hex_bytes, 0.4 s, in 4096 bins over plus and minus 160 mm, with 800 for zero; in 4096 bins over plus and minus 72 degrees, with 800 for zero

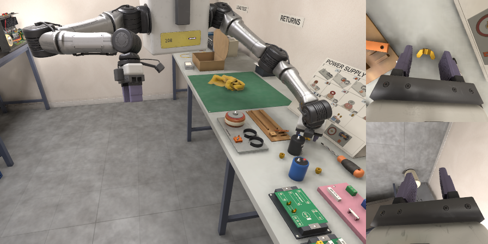R -161 319 672, 7 91 -40, 56 -37 -74, 46. L 521 546 800, 24 86 44, 87 0 -49, 54. Base. Camera 1429, 0 52 85, 100 0 0

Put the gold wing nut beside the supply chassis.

8008008008008008008288028048878008008006D2800800800
